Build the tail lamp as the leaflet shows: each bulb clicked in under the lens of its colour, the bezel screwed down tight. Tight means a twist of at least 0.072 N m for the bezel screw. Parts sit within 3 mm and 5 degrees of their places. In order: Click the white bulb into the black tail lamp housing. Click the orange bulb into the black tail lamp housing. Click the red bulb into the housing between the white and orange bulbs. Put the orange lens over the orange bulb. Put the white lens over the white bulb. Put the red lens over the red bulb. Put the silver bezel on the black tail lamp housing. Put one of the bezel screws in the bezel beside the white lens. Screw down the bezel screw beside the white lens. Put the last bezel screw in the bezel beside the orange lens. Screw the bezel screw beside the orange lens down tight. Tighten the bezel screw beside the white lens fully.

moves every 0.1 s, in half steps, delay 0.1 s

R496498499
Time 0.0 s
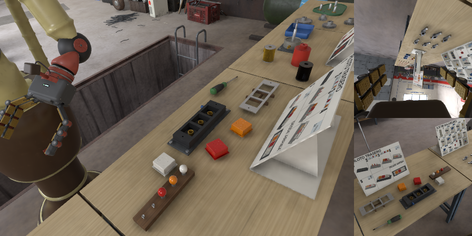C540 R404595343464550421593515467132e380468413

B500503500
B500510500
R499496502 B500519500
B501529500
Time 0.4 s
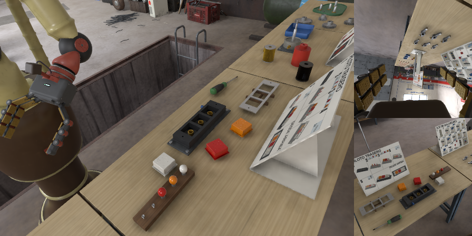C540 R405595344464550421593515467132e381468415

B501538500
B501546500
B501553500
B501559501
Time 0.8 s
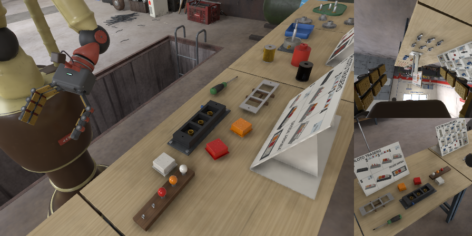C540 R416595357464550421593515467132e390468426

B501562501
B502564500
B502564500
B501563500
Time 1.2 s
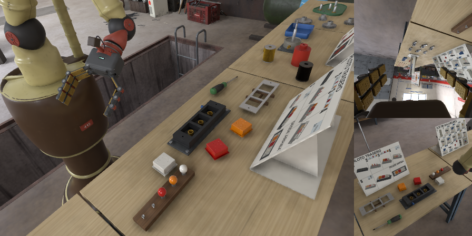C540 R432595377464550421593515467132e406468445

B501560501
B501555501
B501549500
B501541500
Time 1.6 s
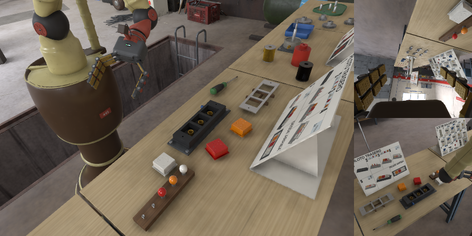C540 R447595396464550421593515467132e421468464

B501532500
B500523500
B500513500
hold
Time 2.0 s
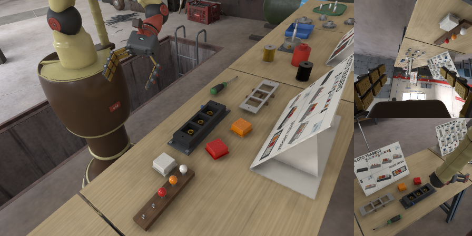C540 R455595405464550421593515467132e430468475

hold
hold
hold
hold
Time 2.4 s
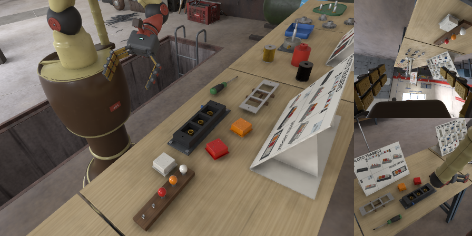C540 R455595405464550421593515467132e431468476

R511492483502502499460
R523488463505508497460
R532486449517528491460
R533488451530548482500
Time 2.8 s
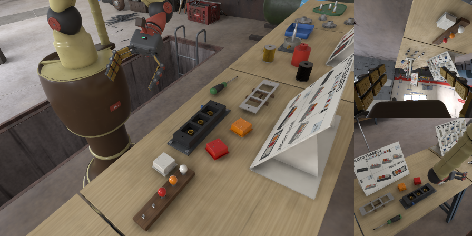C540 R458594401461552424592515463132e431469474

R534486456537558473460
R530488463536560471460
R524488468533560466460
R524490469530560463460
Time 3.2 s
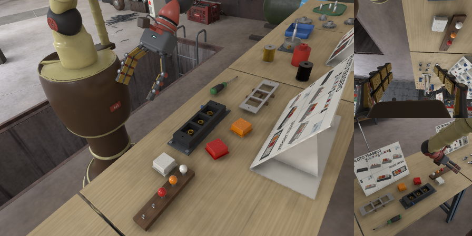C540 R466592392448575459572513432104e431471463

R524490469525560459460
R523490471521560458460
R523490471515562456460
R523490471511562455464
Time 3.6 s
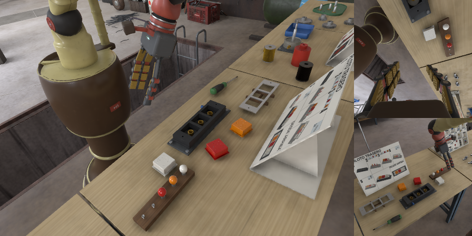C540 R471591386462592493540510409067e428473452

R523490471505560454500
R524488469501560454500
R524488469497562455500
R526488468493562454500
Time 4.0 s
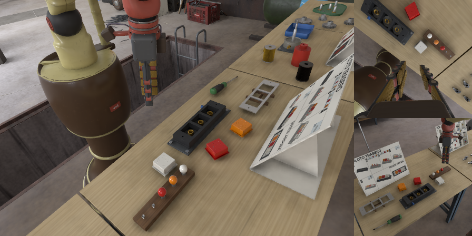C540 R477589379494600506500506400035e420472447

R529490467486562456500
R530486463481562457500
R533486460476562460500
R531486457475558464500
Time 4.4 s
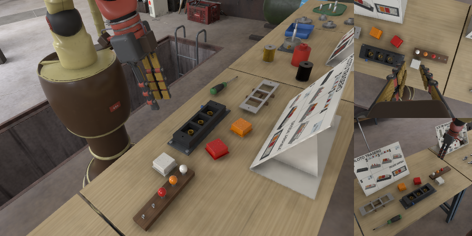C540 R483587370524597492459502409035e412467450

R530488461480542475500
R526490468487524486500
R516494482
hold
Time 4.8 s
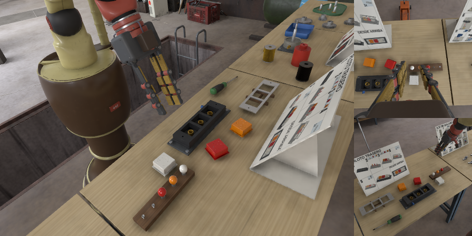C540 R490585362534590473437500422035e411466453

R497496503
hold
hold
hold
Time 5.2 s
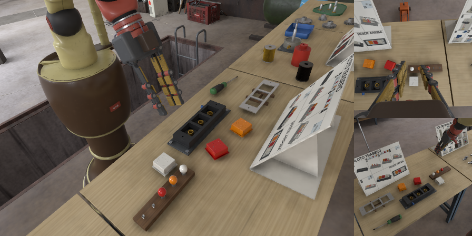C540 R489584362534590472437500422035e411466453

hold
R499496504
hold
hold
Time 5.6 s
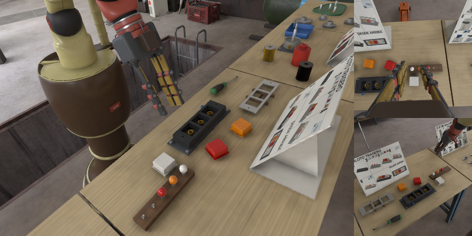C540 R490584362534590472437500422035e411466453

hold
hold
R498500501
R498508501e506514493
R498520501500502500500e506526493
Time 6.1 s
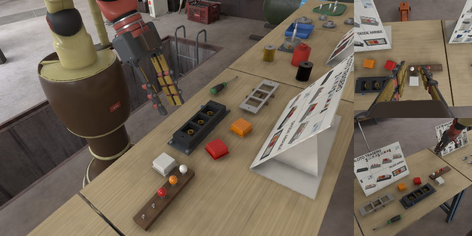C540 R490585362534590472437500422035e411466453

R498532501e506538493
R499542502e509544492
R498546501e509546490
R497542503e507544492
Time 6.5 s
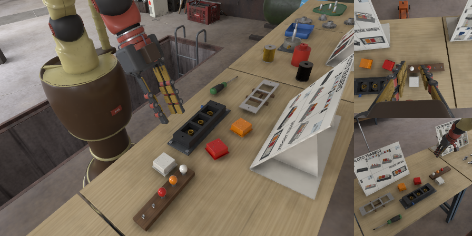C540 R490593362534590472436500423035e411472452

R498534501e506542495
R498534501e506544493
R499536502e506544493
R499536502e506544493
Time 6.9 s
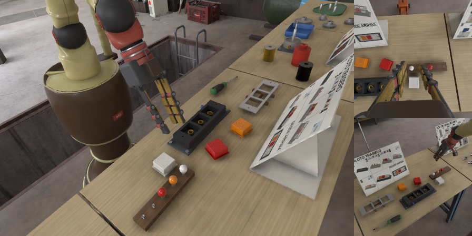C540 R489601362534590472436500423035e411480452

R499538502e506544493
R498536501e506544493
R498536501e506544493
R498534501e504542495
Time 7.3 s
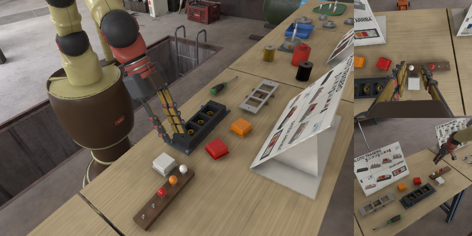C540 R490609362534590472436500423035e412488452

R498534501e506542495
R498536501e506542493
R499534502e506542495
R499536502e506544493
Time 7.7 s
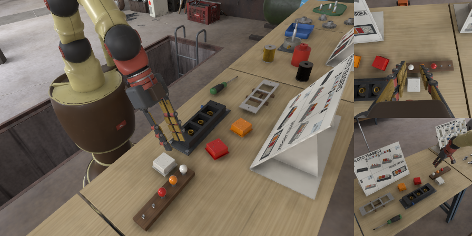C540 R489617362534590472436500423035e411496452

R499534502e506544495
R498536501e506544495
R498536501e504544495
R498532501e504544495
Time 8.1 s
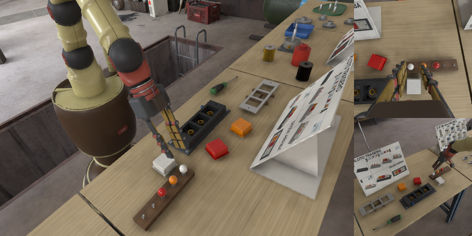C540 R490625362534590472436500423035e411504452

R498524501e502540499
R499512502e502528499
hold
hold
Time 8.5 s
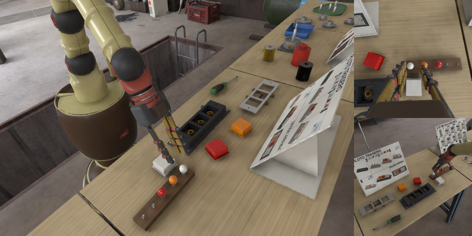C540 R490630362534590472436500423035e411512453

hold
hold
hold
R506512500
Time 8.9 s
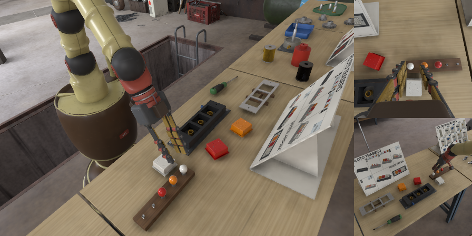C540 R490630362534590472436500423035e411512453

R515526500
R519542499
R517544499
R508544500
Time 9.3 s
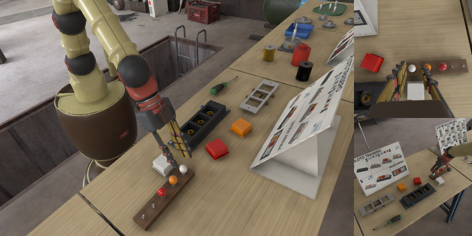C540 R493636362533590472436500423035e414514450

R501542502499500498482
R498534501
R498522501
R498510501
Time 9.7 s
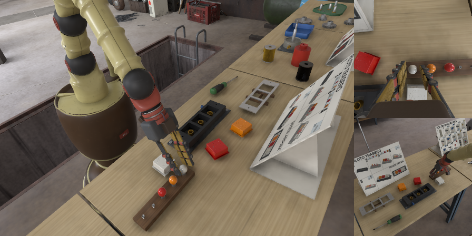C540 R494645362534590472436500423035e417517446

hold
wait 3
R499496502500500500494
hold
hold
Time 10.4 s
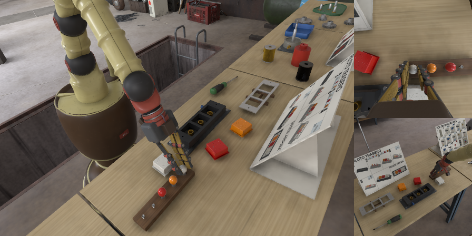C540 R494646362534590472436500423022e418517446

hold
hold
hold
R498496499
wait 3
R498476501
R500454506
R503432532
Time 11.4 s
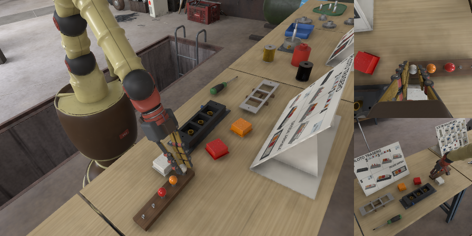C540 R494643362534590472436500423022e417517446

R508432565
R512448593
R516470609
R518490616
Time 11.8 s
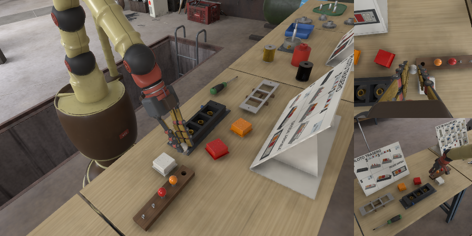C540 R496632376534589471436500423022e412510457

R519496618
R517502618502498501500
R514506608
R509520574
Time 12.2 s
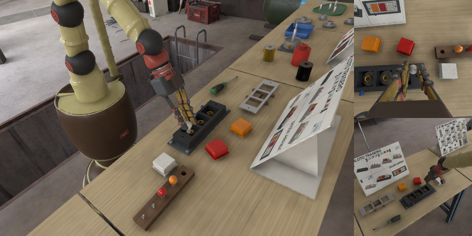C540 R500632400534589471437499423022e409506470

R504532537
R501526511
R499510502
R498496501
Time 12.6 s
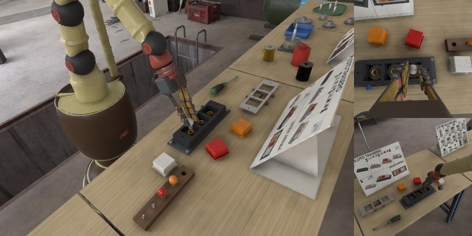C540 R502637407534590472437500422022e411507472

hold
hold
hold
R497498497
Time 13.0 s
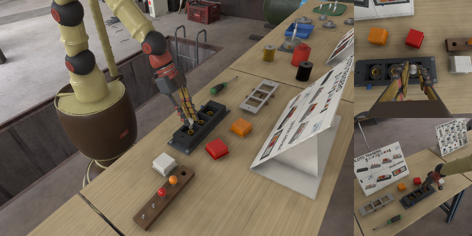C540 R502637407534590472437500422022e411507472

hold
hold
hold
R498510501
R498522501
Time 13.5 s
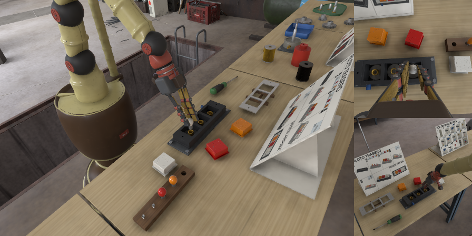C540 R501637407534590472437500422022e411507472

R498530501
R498524499
R496518501
R496514501
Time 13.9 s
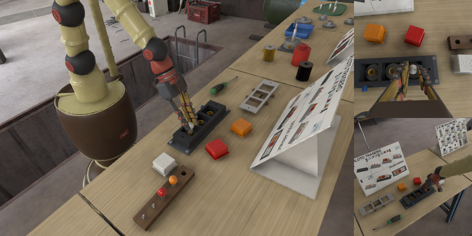C540 R502642407534590472437500422022e414508470

R498512499
R498510499
R498504499
R498498499
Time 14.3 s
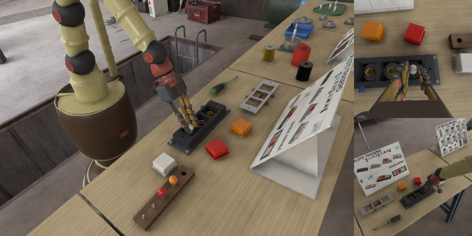C540 R501644407535589472437500422022e415509469

R498496499
hold
hold
R498496499500500500514
R498496499500500500509
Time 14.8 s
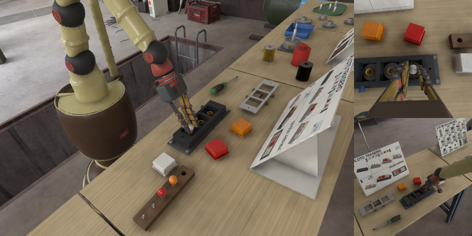C540 R501644407534590472437500422022e415509469

hold
hold
hold
hold
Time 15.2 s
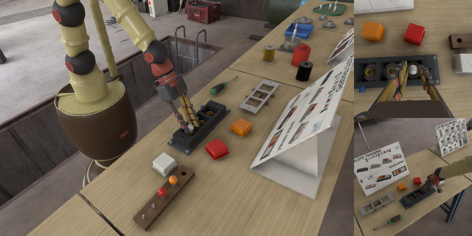C540 R502644407534590472437500422031e415509469

R498484501
R498462501
R492440483501500498505
R484430456
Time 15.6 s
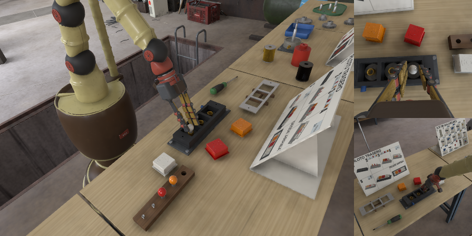C540 R502641407534590472437500422031e413508470

R477444424
R473470400
R470492389
R469498387
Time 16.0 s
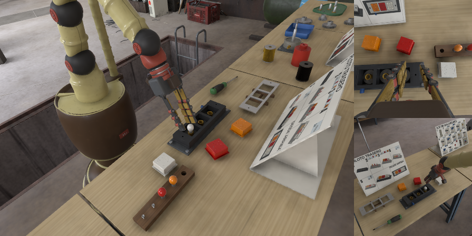C540 R498631394535590472437501422036e408507468

R466496388
R464496389
R466496390
R468498390498500499500
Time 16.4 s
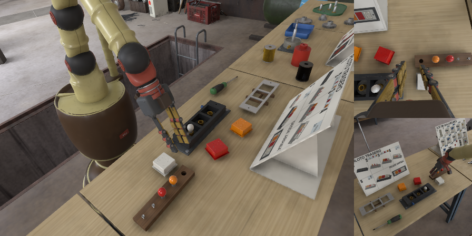C540 R491631371535590473437501422036e410510457

R474508413
R484524447
R493526481
R498514499
